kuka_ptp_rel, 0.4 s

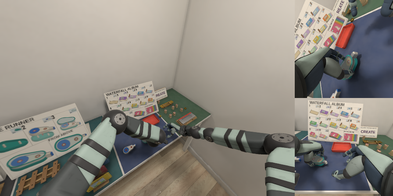R joints 97 46 44 98 -6 -4 -35, 528 -106 92, -15 68 -71, 98 22 0, 37, tips 13 5 105, 13 73 105, 5 37 63, -8 34 56. L joints 98 -11 49 85 68 25 22, 512 13 35, 4 11 -99, -97 -23 -6, 22, tips 13 -15 104, 14 -62 105, 5 -38 53, -9 -36 47. Torso joints 762. Base. Camera 141 2 705, 78 4 -63, 5 -100 0

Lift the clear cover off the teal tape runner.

R: PTP_REL {A1 0.10, A2 0.03, A3 -0.01, A4 0.09, A5 0.05, A6 0.02, A7 0.03}
R: GRIP(36.8)
L: PTP_REL {A1 -1.95, A2 -0.62, A3 -1.41, A4 -1.79, A5 -1.31, A6 0.82, A7 -0.45}
L: GRIP(7.4)
